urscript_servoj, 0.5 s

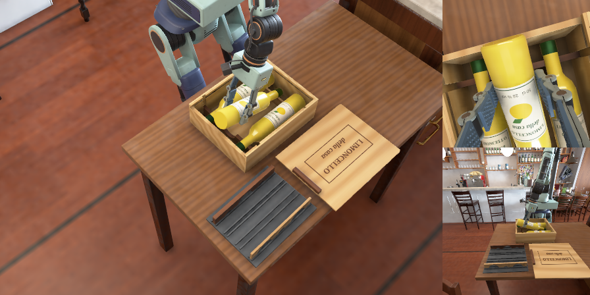R joints 11 26 -14 121 -21 28 -96, 402 -249 112, -1 -30 -95, -100 1 0, 55. Torso joints 368. Base. Camera 997 -876 1287, -39 37 -85, 68 73 1
servoj([0.1983, 0.4588, -0.2527, 2.1095, -0.3581, 0.4944, -1.6694])
rq_move(154)
set_torso([0.368])
set_base([0.000, 0.000, 0.0000])

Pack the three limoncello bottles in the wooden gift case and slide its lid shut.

servoj([0.1944, 0.4496, -0.2429, 2.1171, -0.3454, 0.4996, -1.6623])
rq_move(172)
set_base([0.000, 0.000, 0.0003])
